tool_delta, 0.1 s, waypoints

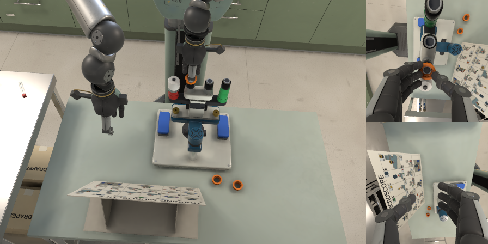R -177 794 504, 0 100 -1, 4 1 100, 45, tips 0 -32 145, 23 31 146, 0 31 146, -23 31 147. L 67 795 705, 0 100 1, -4 1 -100, 18, tips 0 19 145, 23 -17 146, 0 -17 146, -23 -17 146. Base. Camera 1182, 4 84 54, 100 -5 0

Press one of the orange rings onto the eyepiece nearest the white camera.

R500500500500500500501t500500500i500499500m500500501r500500500 L500500513500500500501t500500500i500499501m500500500r500500500 B500500500
